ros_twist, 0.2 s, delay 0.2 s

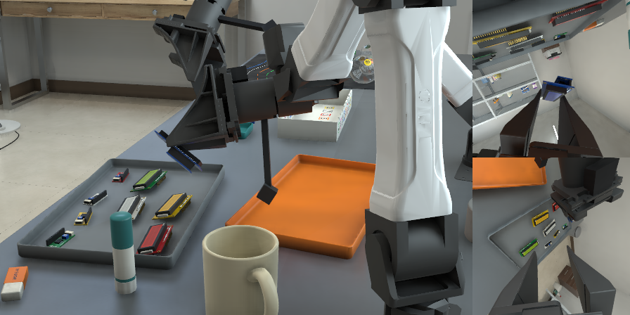R 468 6 171, 7 71 -70, -11 70 71, 55. L 426 146 121, 88 46 -15, -33 80 50, 35. Camera -25 872 401, 42 -85 -33, -90 -44 -1

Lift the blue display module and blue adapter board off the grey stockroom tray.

right_twist: {linear: {x: -0.009, y: 0.127, z: 0.018}, angular: {x: 0.24, y: 0.06, z: 0.03}}
right_gripper: {position: 0.055}
left_twist: {linear: {x: -0.041, y: -0.058, z: 0.048}, angular: {x: 0.57, y: -0.02, z: -0.73}}
left_gripper: {position: 0.025}
